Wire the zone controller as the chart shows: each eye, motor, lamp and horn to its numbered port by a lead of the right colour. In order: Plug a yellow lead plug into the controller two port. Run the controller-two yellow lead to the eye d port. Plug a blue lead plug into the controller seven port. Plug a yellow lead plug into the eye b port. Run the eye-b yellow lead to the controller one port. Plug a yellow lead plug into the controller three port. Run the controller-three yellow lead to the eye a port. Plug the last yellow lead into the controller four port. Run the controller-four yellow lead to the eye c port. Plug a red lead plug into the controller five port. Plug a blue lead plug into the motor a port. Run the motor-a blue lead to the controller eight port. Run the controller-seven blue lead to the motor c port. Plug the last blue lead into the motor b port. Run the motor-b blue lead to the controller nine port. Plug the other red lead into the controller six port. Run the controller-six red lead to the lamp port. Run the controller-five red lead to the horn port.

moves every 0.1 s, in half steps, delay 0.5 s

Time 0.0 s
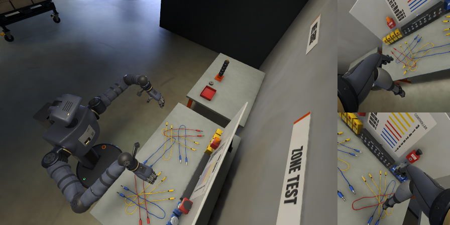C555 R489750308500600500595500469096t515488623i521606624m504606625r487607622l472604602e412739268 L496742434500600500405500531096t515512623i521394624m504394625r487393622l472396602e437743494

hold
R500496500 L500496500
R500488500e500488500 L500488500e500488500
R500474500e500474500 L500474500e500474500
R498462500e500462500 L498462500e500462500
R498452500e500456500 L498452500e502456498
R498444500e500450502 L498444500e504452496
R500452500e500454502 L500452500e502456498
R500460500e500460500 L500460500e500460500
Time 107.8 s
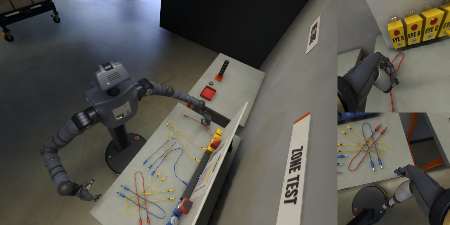C555 R409793294524577559540548422096t515488623i521606624m504606625r487607622l472604602e333760341 L617813438489594467406500534000t518463607i519450608m506455563r490457556l478458551e526763488

L493422505492462500500
L492424503494460500500
L490424499494460500500
L487428493494458500500
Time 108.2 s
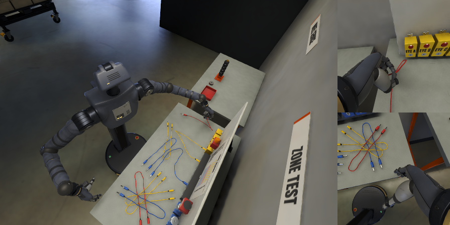C555 R409793294524577559540548422096t515488623i521606624m504606625r487607622l472604602e333760341 L619796442495591460401500512000t518463607i519450608m506455563r490457556l478458551e524759496

L484432488496458499500
L479436481497456500500
L476442476500456500500
L475450474500460500500e535476486
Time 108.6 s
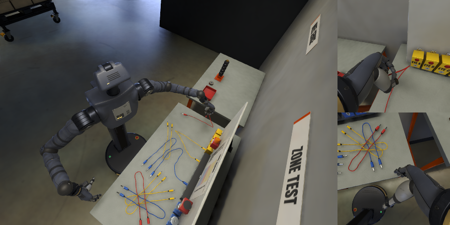C555 R409793294524577559540548422096t515488623i521606624m504606625r487607622l472604602e333760341 L618779443508589455401500484000t518463607i519450608m506455563r490457556l478458551e522758498

L478458477500464500500
L484470485500474500500
L490480491500484500500
hold
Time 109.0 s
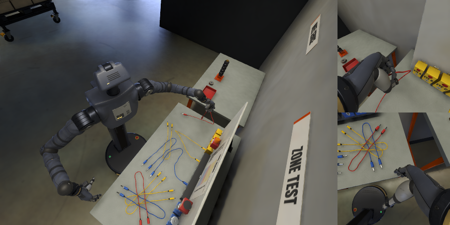C555 R409793294524577559540548422096t515488623i521606624m504606625r487607622l472604602e333760341 L615764441523588457411500453000t518463607i519450608m506455563r490457556l478458551e524758497

L499496499500498503500
hold
hold
hold
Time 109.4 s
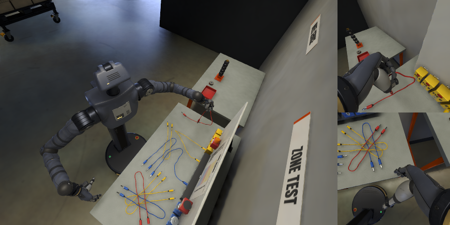C555 R409793294524577559540548422096t515488623i521606624m504606625r487607622l472604602e333760341 L611757437533587464425501434000t518463607i519450608m506455563r490457556l478458551e530754493

hold
hold
hold
hold
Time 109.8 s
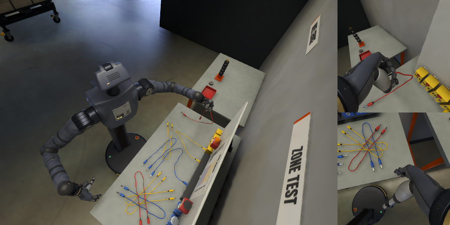C555 R409793294524577559540548422096t515488623i521606624m504606625r487607622l472604602e333760341 L611756437532588465426500433000t518463607i519450608m506455563r490457556l478458551e532752493

hold
L500500500
hold
hold
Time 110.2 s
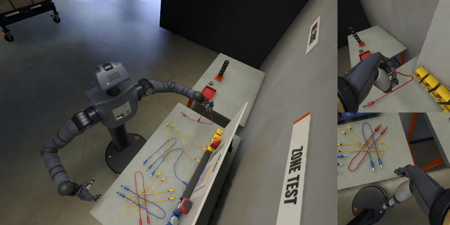C555 R409793294524577559540548422096t515488623i521606624m504606625r487607622l472604602e333760341 L611756437532588464426500433000t518463607i519450608m506455563r490457556l478458551e532752493

hold
hold
hold
hold
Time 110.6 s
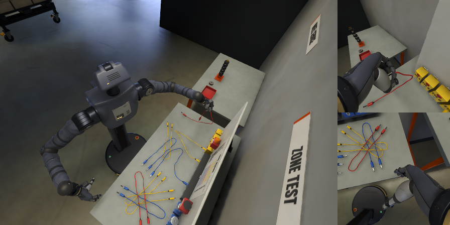C555 R409793294524577559540548422096t515488623i521606624m504606625r487607622l472604602e333760341 L611756437532588464426500433000t518463607i519450608m506455563r490457556l478458551e532752493

hold
hold
hold
hold
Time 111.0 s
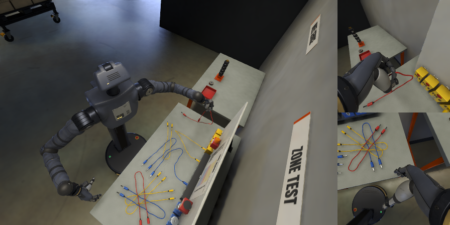C555 R409793294524577559540548422096t515488623i521606624m504606625r487607622l472604602e333760341 L611756437532588464426500433000t518463607i519450608m506455563r490457556l478458551e532752493

hold
hold
hold
hold
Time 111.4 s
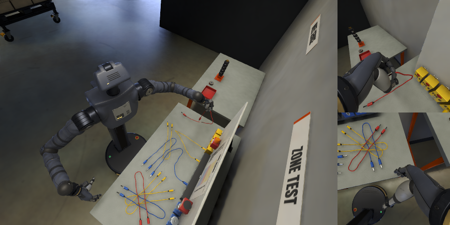C555 R409793294524577559540548422096t515488623i521606624m504606625r487607622l472604602e333760341 L611756437532588464426500433000t518463607i519450608m506455563r490457556l478458551e532752493

hold
hold
hold
hold
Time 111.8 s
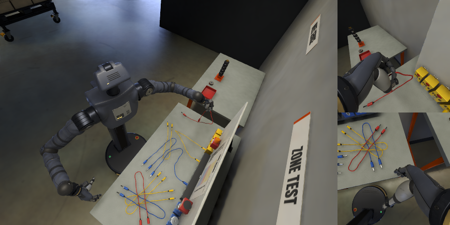C555 R409793294524577559540548422096t515488623i521606624m504606625r487607622l472604602e333760341 L611756437532588464426500433000t518463607i519450608m506455563r490457556l478458551e532752493

hold
hold
hold
hold
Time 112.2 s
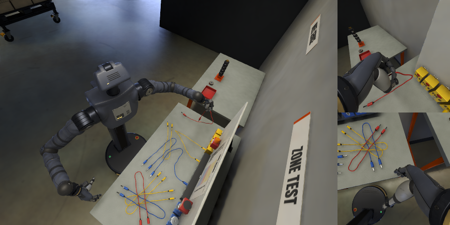C555 R409793294524577559540548422096t515488623i521606624m504606625r487607622l472604602e333760341 L611756437532588464426500433000t518463607i519450608m506455563r490457556l478458551e532752493

L500504503
L499508507500498500500
L499516513
L499522518501496499500
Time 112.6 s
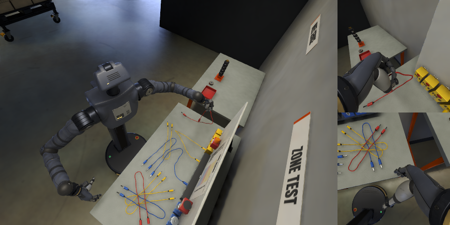C555 R409793294524577559540548422096t515488623i521606624m504606625r487607622l472604602e333760341 L611756437532588464426500433000t518463607i519450608m506455563r490457556l478458551e532752493

L500528524501494499500
L497532527499494499500
L498536528500494500500
L498538526500494500500
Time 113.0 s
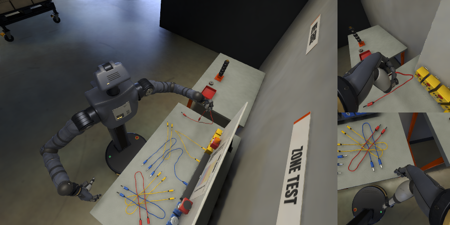C555 R409793294524577559540548422096t515488623i521606624m504606625r487607622l472604602e333760341 L611757438533588465427500432000t518463607i519450608m506455563r490457556l478458551e531753493

L504542520501494501500e480512507
L509548514501494501500e486508503
L517556508503494503500e494508497
L521566500504496504500
